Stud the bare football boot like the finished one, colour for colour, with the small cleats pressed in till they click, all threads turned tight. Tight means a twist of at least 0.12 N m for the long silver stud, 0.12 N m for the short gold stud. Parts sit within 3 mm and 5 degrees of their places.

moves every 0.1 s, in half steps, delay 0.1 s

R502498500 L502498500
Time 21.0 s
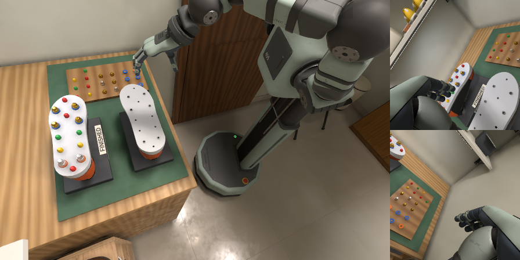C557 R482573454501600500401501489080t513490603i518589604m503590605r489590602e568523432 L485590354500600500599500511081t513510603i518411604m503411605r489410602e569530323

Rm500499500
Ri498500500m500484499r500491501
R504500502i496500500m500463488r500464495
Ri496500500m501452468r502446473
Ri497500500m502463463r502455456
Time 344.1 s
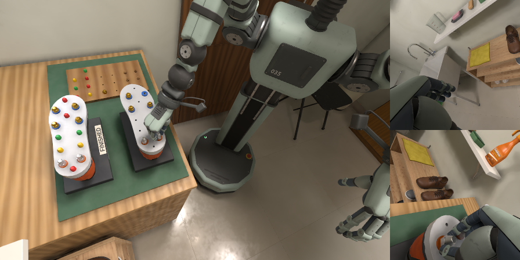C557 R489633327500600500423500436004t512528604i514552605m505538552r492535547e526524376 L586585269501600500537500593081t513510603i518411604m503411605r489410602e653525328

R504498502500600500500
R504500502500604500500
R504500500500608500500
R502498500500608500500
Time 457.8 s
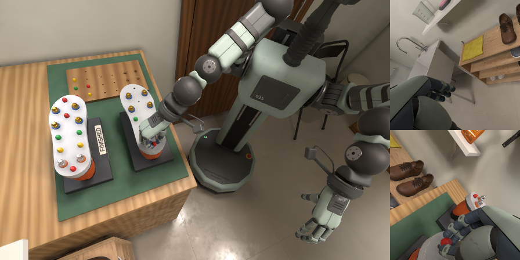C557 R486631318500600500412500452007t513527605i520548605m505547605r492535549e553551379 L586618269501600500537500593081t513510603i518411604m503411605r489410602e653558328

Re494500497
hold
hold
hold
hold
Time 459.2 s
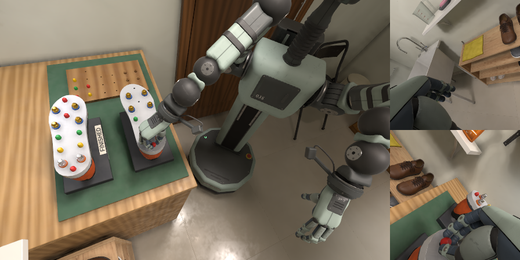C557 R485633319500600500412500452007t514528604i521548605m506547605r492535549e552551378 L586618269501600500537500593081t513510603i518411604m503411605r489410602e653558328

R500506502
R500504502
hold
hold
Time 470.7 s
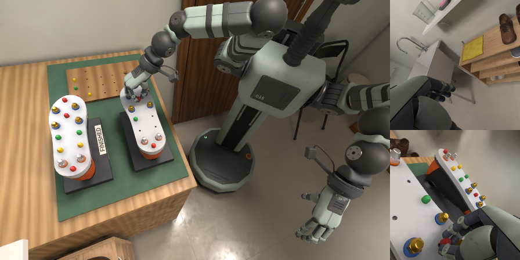C557 R468630361499600500412500453007t513527605i521547606m506547605r492535550e551554372 L586618269501600500537500593081t513510603i518411604m503411605r489410602e653558328

R500504502
R500506502
R500506502
R502508502
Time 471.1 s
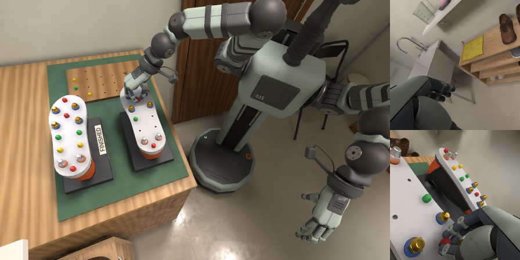C557 R467632361499600500412500453007t513527605i521547606m506547605r492535550e550555372 L586618269501600500537500593081t513510603i518411604m503411605r489410602e653558328

R502508502
hold
hold
hold
Rt501509498m500498500
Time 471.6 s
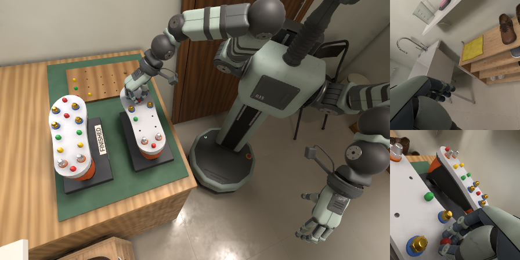C557 R467633361499600501412500453007t513527605i521547606m506547605r492535550e550555371 L586618269501600500537500593081t513510603i518411604m503411605r489410602e652558328

hold
R502498500
hold
hold
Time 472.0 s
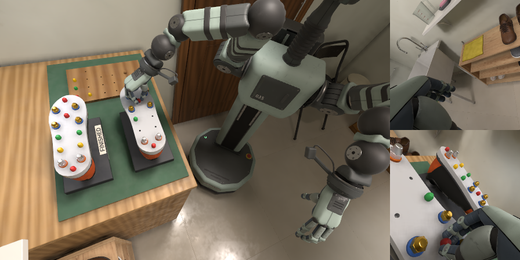C557 R467633361499600500412500453007t513527605i521547606m506547606r492535550e550555371 L586618269501600500537500593081t513510603i518411604m503411605r489410602e652558328

R502500500t501507498i498495498
R502502500t500502500i499498500m500499500
Rt500499500i500501500m500501500
hold
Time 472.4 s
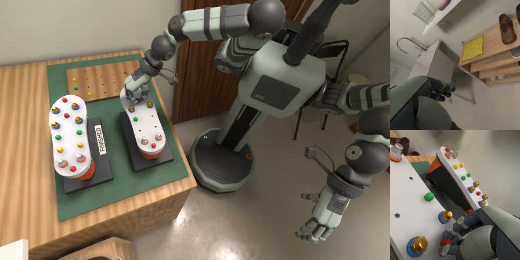C557 R467633361499600500412500453008t512526606i520547607m506547606r492535550e550555371 L586618269501600500537500593081t513510603i518411604m503411605r489410602e652558328

Rt501500500i500501500m500502500
Rt501499500i500502500m500502500
Rt501497500i500504500m500504500
Rt501494499i500508499m500508499r500500502
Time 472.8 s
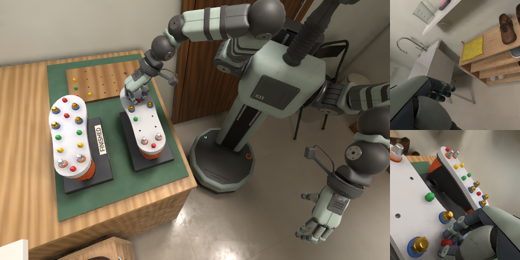C557 R468633361499600500412500453013t513524605i520550606m506550606r492535550e550555371 L586618269501600500537500593081t513510603i518411604m503411605r489410602e652558328

R500494502t500492499i500510499m500510499r500499504
R500490504t500495499i500507499m500507500r500499504
R500484504t500499500m500503501r500499504
R502480502t500502500m499500500r500500502
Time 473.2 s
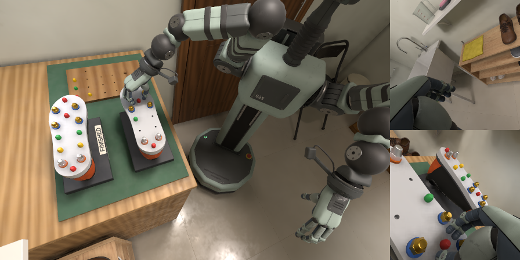C557 R467632361499600500412500453027t513518605i520558605m506558605r492534554e550555372 L586618269501600500537500593081t513510603i518411604m503411605r489410602e653558328

R502486502m500499500
Rt500502500r500500501
hold
hold
hold
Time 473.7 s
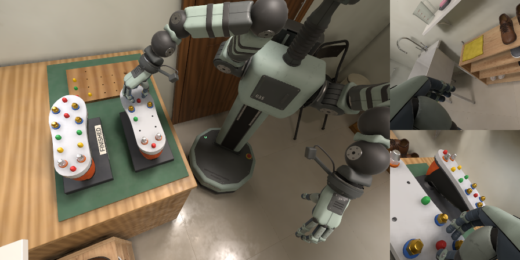C557 R468630361499600500412500453024t513521605i520558605m506558605r492533556e551554372 L586618269501600500537500593081t513510603i518411604m503411605r489410602e653558328

R498480504500498500500
R493464507500496500500
R471464518500494500500
R445474533500492500500
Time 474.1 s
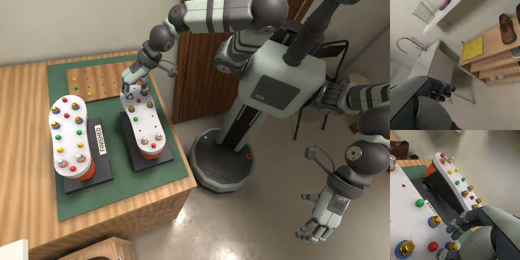C557 R463624363499600501414500449024t513521605i520558605m506558605r492533556e549552376 L586618269500600500537500593081t513510603i518411604m503411605r489410602e653558328

R421486545498490500500
R408496550498490500500
R406502552500490500500
R408504552500490500500
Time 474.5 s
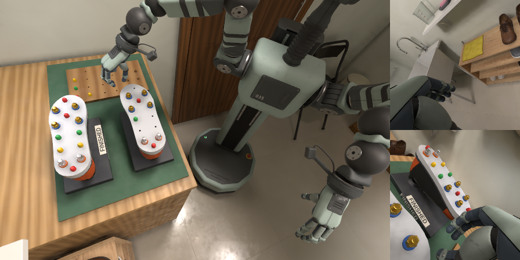C557 R445623373500600500417500444024t513521605i520558605m506558605r492533556e528551386 L586618269501600500537500593081t513510603i518411604m503411605r489410602e653558328

R412514550500490502500
R416528547500490502500
R421546545500490502500
R427558542500490500500
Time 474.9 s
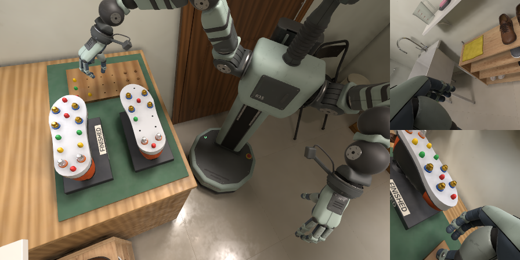C557 R426629383500600501422500437024t513521605i520558605m506558605r492533556e507557397 L586618269501600500537500593081t513510603i518411604m503411605r489410602e653558328

R431566538500490500500
R435570536498490502500
R448578530498490502500
R464586523500490502500
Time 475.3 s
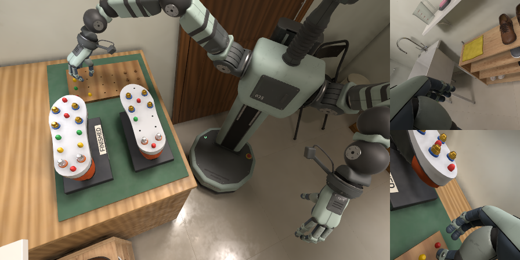C557 R411646391500600500428500431024t513521605i520558605m506558605r492533556e490572407 L586618269501600500537500593081t513510603i518411604m503411605r489410602e653558328

R481582512500490502500
R492570505500490502500
R498552502500492500500
R502536502500494500500
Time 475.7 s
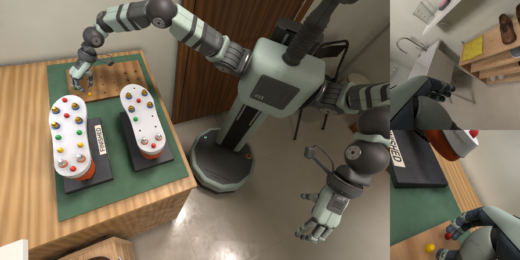C557 R408663393500600501433501426024t513521605i520558605m506558605r492533556e483583410 L586618269501600500537500593081t513510603i518411604m503411605r489410602e653558328

R502524502
R504514502
R504504500
hold
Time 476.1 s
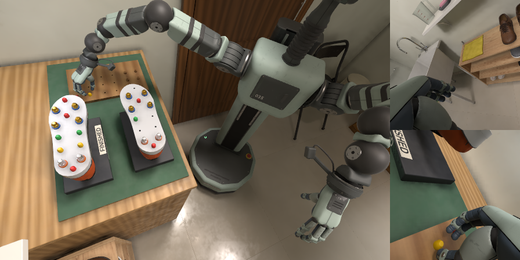C557 R408666393500600501434500425024t513521605i520558605m506558605r492533556e482586410 L586618269501600500537500593081t513510603i518411604m503411605r489410602e653558328

R502498502
hold
R502500502
R504506502
R504514502
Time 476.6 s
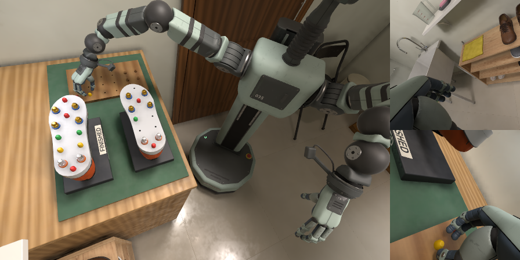C557 R408667393500600501434500425024t513521605i520558605m506558605r492533556e482586410 L586618269501600500537500593081t513510603i518411604m503411605r489410602e653558328

R502516502
R502512502
R502508502
R502504500
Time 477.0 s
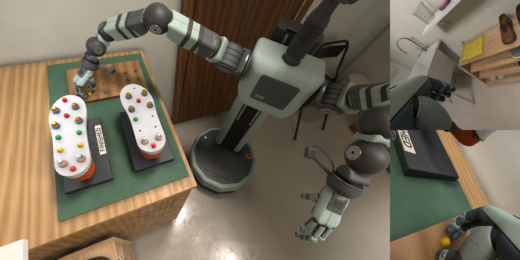C557 R408670393500600501434500425024t513521605i520558605m506558605r492533556e481588410 L586618269501600500537500593081t513510603i518411604m503411605r489410602e653558328

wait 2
Rt500503500i499499500m500498500
Rt500506500i499495500m500494500
hold
Rt500506500i500495500m500494500
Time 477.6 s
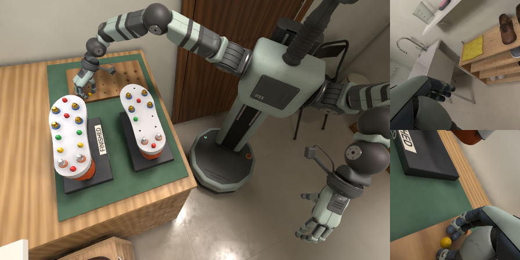C557 R408670393500600501434501425019t513523605i520556605m506554606r492533556e481588410 L586618269501600500537500593081t513510603i518411604m503411605r489410602e653558328

Rt500506500i500495500m500494500
R502500502t500507499i500495500m500494499
Rt500507499i500495500m500494499
Rt500503499i500495500m500498500
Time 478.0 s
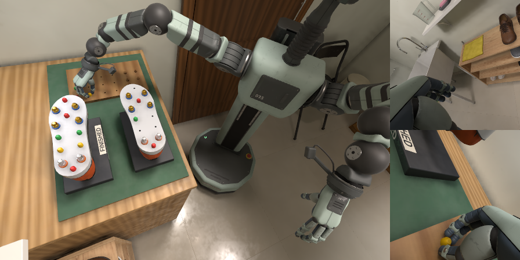C557 R408670393500600501434501425009t513527605i520550605m506548605r492533556e481588410 L586618269501600500537500593081t513510603i518411604m503411605r489410602e653558328

Rt500506498i500499499m499499499
Rt501509497i499498498m499497498r500500498
Ri499499499
Ri499497499m500497499r500500497
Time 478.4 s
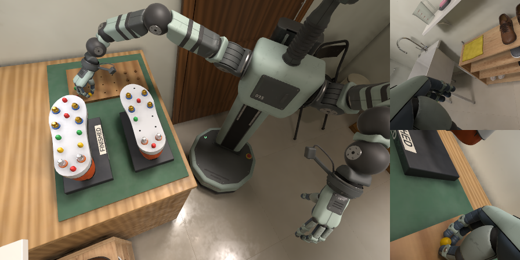C557 R408671393500600501434501425008t513528605i520550605m505547605r492534555e481588410 L586618269501600500537500593081t513510603i518411604m503411605r489410602e653558328

hold
hold
R504490500t500507498i500496499r500500498
R504482500
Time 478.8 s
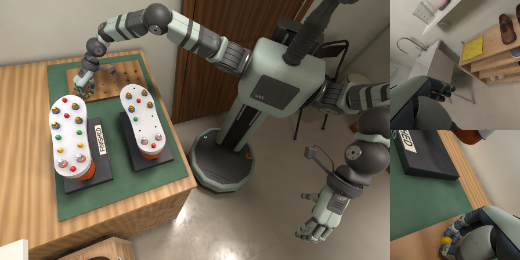C557 R408670393500600501434501425007t513529604i520550605m505547605r492534552e481588410 L586618269501600500537500593081t513510603i518411604m503411605r489410602e653558328

R502470502
R504460502r500501499
R506448500
R508434497
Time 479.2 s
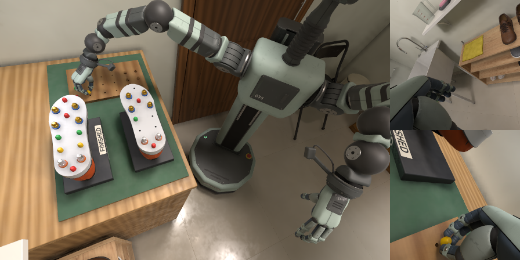C557 R408664393500600501434501425007t512529604i520550605m505547605r492534551e483583410 L586618269501600500537500593081t513510603i518411604m503411605r489410602e653558328

R513416491
R519404486
R530404477
R540408469
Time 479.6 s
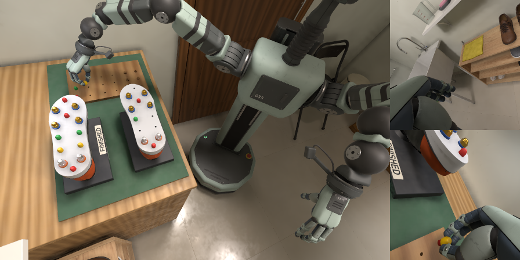C557 R412643389499600501434500425007t512529604i520550605m505547605r492534550e490572408 L586618269501600500537500593081t513510603i518411604m503411605r489410602e653558328

R547414462
R553420457
R558430451
R564442445e558460455
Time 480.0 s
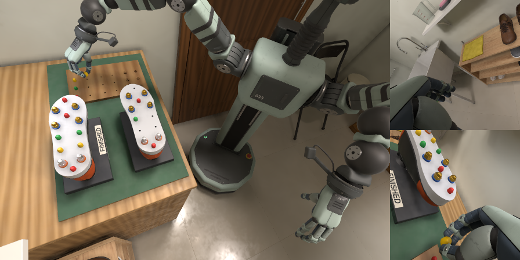C557 R423625379499600501433500425007t512529604i520550605m505547605r492534550e503560401 L586618269501600500537500593081t513510603i518411604m503411605r489410602e653558328

R569462438e562468447
R575482434
R577494431
R577498433
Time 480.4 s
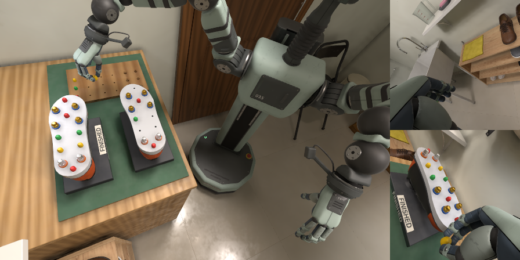C557 R438620364499600501434500425007t512529604i520550605m505547605r492534550e518553389 L586618269501600500537500593081t513510603i518411604m503411605r489410602e652558328

R577498431
R577498431t501507499i499495499r500501499
R577500433
R577500431
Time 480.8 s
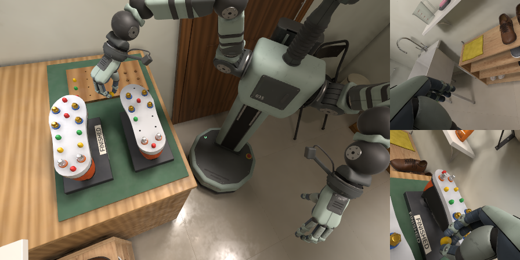C557 R453621351499600501434500425007t512528605i520549606m505547605r492535550e533552380 L586618269501600500537500593081t513510603i518411604m503411605r489410602e652558328

R577500431e571510460
R575502434e567514462
R562518447
R543532462
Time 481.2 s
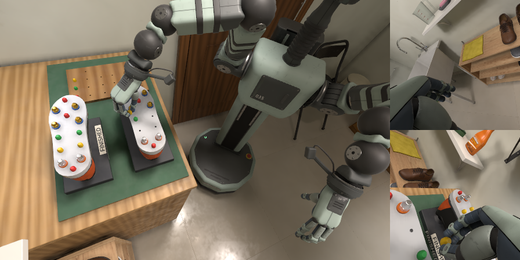C557 R469622336499600501434500425007t512528605i520549606m505547605r492535549e548554372 L586618269501600500537500593081t513510603i518411604m503411605r489410602e652558328

R523536482
R506532496
R500524502
R500516502
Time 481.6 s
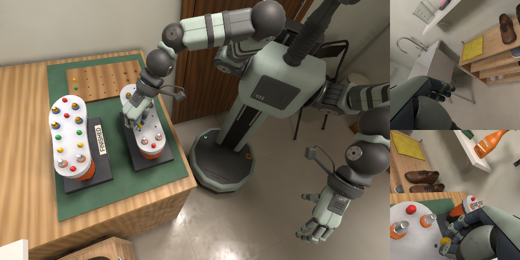C557 R473629332500600501434500425007t512528605i520549606m505547605r492535549e549557369 L586618269501600500537500593081t513510603i518411604m503411605r489410602e653558328

hold
hold
hold
R498502504
